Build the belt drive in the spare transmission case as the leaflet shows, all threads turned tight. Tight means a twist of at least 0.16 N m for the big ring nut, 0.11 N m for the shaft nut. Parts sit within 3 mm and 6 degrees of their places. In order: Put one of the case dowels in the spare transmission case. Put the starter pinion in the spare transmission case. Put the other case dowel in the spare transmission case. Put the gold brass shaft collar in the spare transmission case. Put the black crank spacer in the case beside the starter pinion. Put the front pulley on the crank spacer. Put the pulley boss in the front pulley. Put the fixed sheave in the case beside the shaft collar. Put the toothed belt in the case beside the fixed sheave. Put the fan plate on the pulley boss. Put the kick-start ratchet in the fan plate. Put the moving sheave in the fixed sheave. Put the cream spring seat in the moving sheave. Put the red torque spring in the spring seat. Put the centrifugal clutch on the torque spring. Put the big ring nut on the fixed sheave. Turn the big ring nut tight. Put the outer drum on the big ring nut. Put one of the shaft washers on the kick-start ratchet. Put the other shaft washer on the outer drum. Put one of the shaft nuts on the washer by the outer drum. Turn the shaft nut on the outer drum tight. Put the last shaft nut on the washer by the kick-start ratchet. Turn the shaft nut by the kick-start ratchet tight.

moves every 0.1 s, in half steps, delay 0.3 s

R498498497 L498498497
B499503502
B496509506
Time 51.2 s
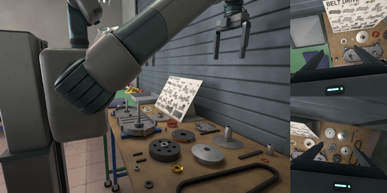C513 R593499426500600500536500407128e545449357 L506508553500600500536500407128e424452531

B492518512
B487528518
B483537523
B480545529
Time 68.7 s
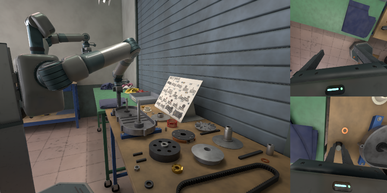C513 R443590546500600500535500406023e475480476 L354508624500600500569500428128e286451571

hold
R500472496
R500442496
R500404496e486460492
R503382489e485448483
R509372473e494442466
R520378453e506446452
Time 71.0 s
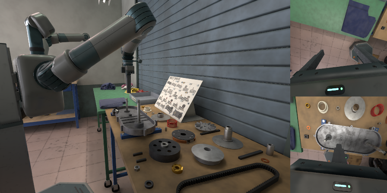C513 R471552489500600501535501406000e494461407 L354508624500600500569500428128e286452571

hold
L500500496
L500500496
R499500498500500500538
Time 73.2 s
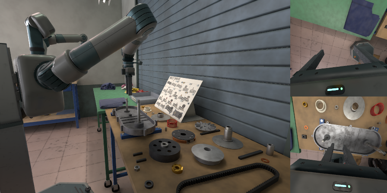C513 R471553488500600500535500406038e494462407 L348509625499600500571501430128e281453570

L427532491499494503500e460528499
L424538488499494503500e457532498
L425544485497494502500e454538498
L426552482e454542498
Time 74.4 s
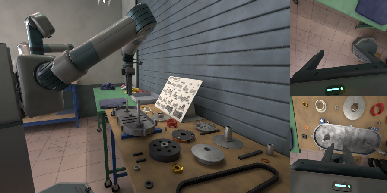C513 R471553488500600500535500406038e495462407 L313534619498600496576499435128e252472563

L504588453492514498500e486586523
L515586451493518497500e493590527
L528582450493520497500e499596533
L537576449495522496500e506600536
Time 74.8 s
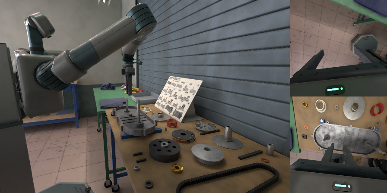C513 R471553488500600500535500406038e495462407 L310549612499600491572494431128e245483562

L546572449495524496500e515596540
L553566449497526495500e523592542
L560560449500526496500e529586543
L563552450500528496500e533580543
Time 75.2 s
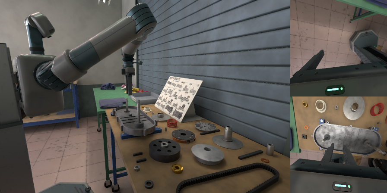C513 R471553488500600500535500406038e495462407 L315563604500599487563490423128e242495564

L565544449501528495500
L564538451502530496500
L564532451504530495500
Re500498526 L562526453505530497500e548548541
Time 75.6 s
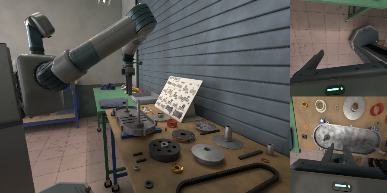C513 R471553488500600500535500406038e495462407 L325574596500599486550488414128e245508570

L559522455505528497500e548538541
L560516456505528497500e553530540
L558514457508530498500e555526539
L551510462508528498500e549518534
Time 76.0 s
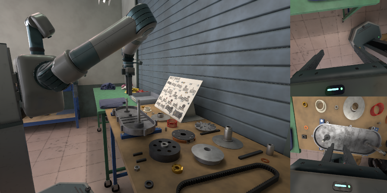C513 R471553488500600500535500406038e494462407 L335579588500599488535489407128e251517576

L544506464508524498500e543512528
L538504467506522499500e542510526
L533502470506520499500e535504523
L530502472506518499500
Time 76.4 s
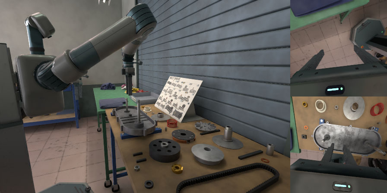C513 R471553488500600500535500406038e494462407 L344581583499600492520493402128e259521581

L526500477506516499500
L521498480504514500500
L517498482504512500500e519500512
L512498485e517496508
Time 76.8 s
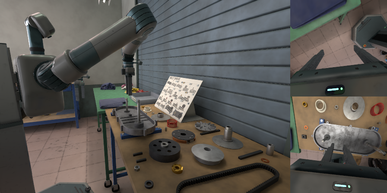C513 R471553488500600500535500406038e494462407 L350582577500600497506497400128e266521585

L510498489502506499500
L506500491502504499500
hold
hold
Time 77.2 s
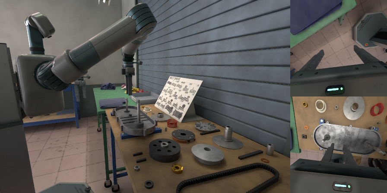C513 R471553488500600500535500406038e494462407 L353582575500600499500499400128e270521588

hold
hold
L501498497
hold
L501496495
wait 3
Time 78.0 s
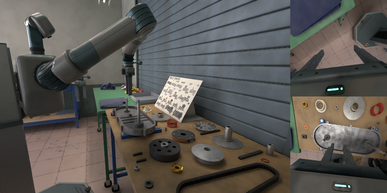C513 R471553488500600500535500406038e494462407 L354582575500600500498500400128e270521588

hold
L499526491500500500495
L495556484500500500486
L493590476
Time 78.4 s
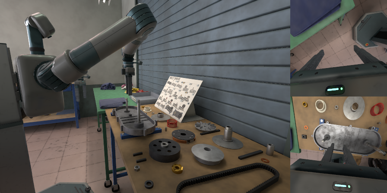C513 R471553488500600500535500406038e494462407 L354582574500600500498500400128e271521588

L493610469500500500492
L497620460
L500624453500500500492
L503622444
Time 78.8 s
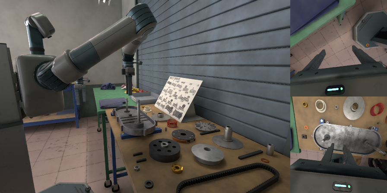C513 R471553488500600500535500406038e494462407 L353592572500600500498500400106e270523588

L508620436500502500494e537558508
L513616429
L519612423500500500495
L523606418
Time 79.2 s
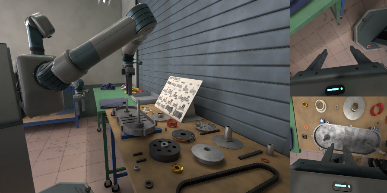C513 R471553488500600500535500406038e494462407 L353613565499600500498500400092e273532588

L526600412502500499495
L528596408
L532592403499500498494
L535592404499500498500
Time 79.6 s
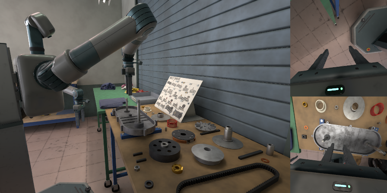C513 R471553488500600500535500406038e495462407 L356633552499600500498500400082e282544589

L534590402500500500495e575594473
L532590403
L532590403500500500495
L533588405
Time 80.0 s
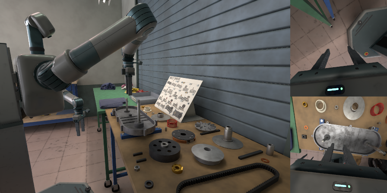C513 R471553488500600500535500406038e494461407 L362649536500600500498500400071e295562586

L532584410499500498497
L527572422
L521558438
L515540456
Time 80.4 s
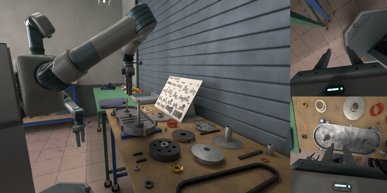C513 R471553488500600500535500406038e494462407 L367663522499600500498500400066e308580579

L510526470
L506514482
L503510489
hold
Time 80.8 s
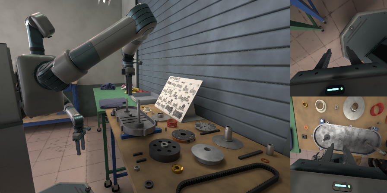C513 R471553488500600500535500406038e494462407 L371673510500600500498500400063e314590570

hold
L501500497
hold
hold
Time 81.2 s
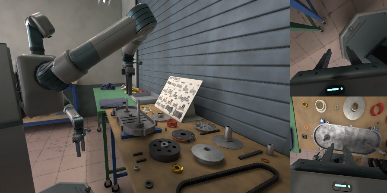C513 R471553488500600500535500406038e494462407 L371676508500600499498499400063e315592568

hold
hold
L499502498
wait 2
L510518482
L523536465
L537558442e551540457
L548572429
L551582419
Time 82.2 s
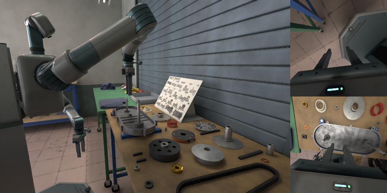C513 R471553488500600500535500406038e494462407 L372677507500600499498499400063e316593568

L552586417
L553588421502500499500
L548594426
L541600437e546536425
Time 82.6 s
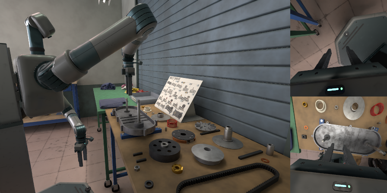C513 R471553488500600500535500406038e494462407 L380690495500600499498499400063e325601558

L530604453e538528435
L517592471
L509576485
L505552492
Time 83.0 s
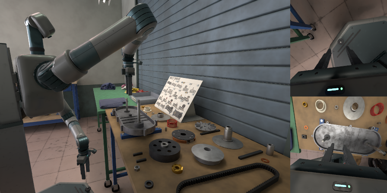C513 R471553488500600500535500406038e494462407 L388706483499600500498500400063e334610543

L502534496
L502520499
L500514500
hold
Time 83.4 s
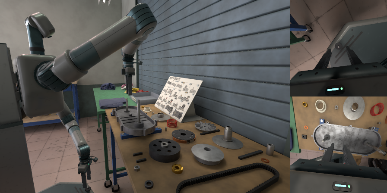C513 R471553488500600500535500406038e494461407 L390718480499600500498500400063e338613535

hold
hold
L498520497500500500495
L496542498
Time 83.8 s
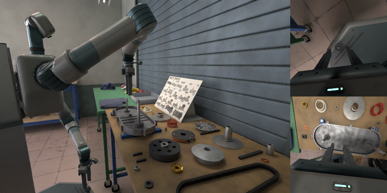C513 R471553488500600500535500406038e494461407 L390721481500600500498500400063e338614533

L496556498
L499556498
L500544500
L500532500
L499522498
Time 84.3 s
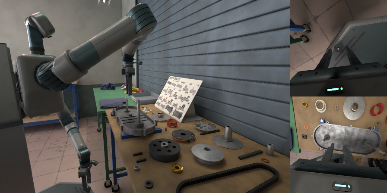C513 R471553488500600500535500406038e494461407 L390725480500600500498500400058e338615530

L499514498
L499508498
hold
hold
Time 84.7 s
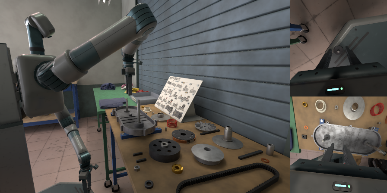C513 R471553488500600500535500406038e494461407 L390733480500600500498500400058e339616526

L500500500500500500460
L500500500500500500460
L500500500500500500460
hold
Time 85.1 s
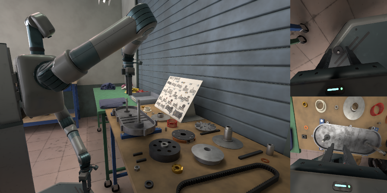C513 R471553488500600500535500406038e494461407 L390734480500600500498500400058e339617526

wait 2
L499476498e502492522
L500450500
L498424504
L494410506
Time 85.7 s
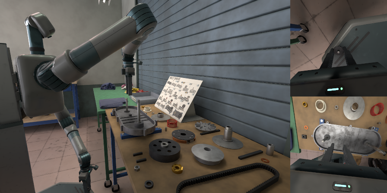C513 R471553488500600500535500406038e494461407 L390734480500600500498500400040e339617526

L494416509
L493434507
L493456507e496486533
L496472505
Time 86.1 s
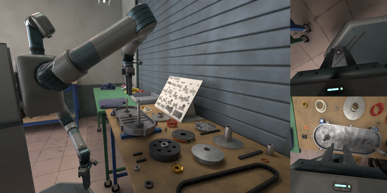C513 R471553488500600500535500406038e494462407 L390725481500600500498500400040e337614533

L498482504
L497488499
hold
hold
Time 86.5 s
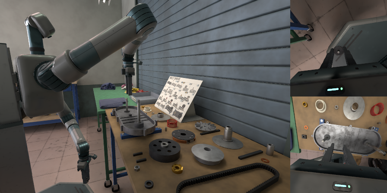C513 R471553488500600500535500406038e494462407 L388714482500600500498500400040e336612539

hold
hold
L491478515
L479454531
L467426553
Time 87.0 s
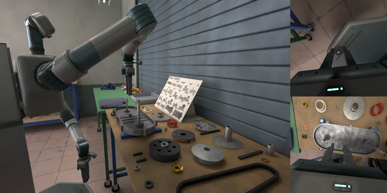C513 R471553488500600500535500406038e494462407 L388712483500600500498500400040e335612539

L458408566e453452588
L453396573e450442594
L452394574e447436593
L453392576e445432590
